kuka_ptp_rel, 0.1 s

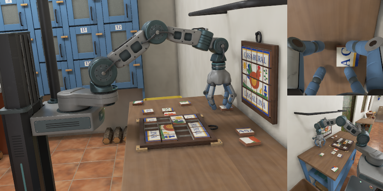R joints 28 -39 51 62 0 67 57, 703 12 847, 0 0 -100, 68 -73 0, 65, tips 0 -42 158, 42 0 158, 0 42 158, -43 0 157. Torso joints 540. Base. Camera 354 -1337 1224, 1 97 -22, 100 -3 -8

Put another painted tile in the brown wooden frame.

PTP_REL {A1 0.21, A2 -0.31, A3 -0.26, A4 0.47, A5 0.00, A6 -0.21, A7 0.10}
GRIP(38.0)
SET_index({index_x -1.3, index_y 0.0, index_z 0.1})
SET_middle({middle_x 0.0, middle_y -1.2, middle_z 0.1})
SET_ring({ring_x 2.0, ring_y 0.0, ring_z 0.0})
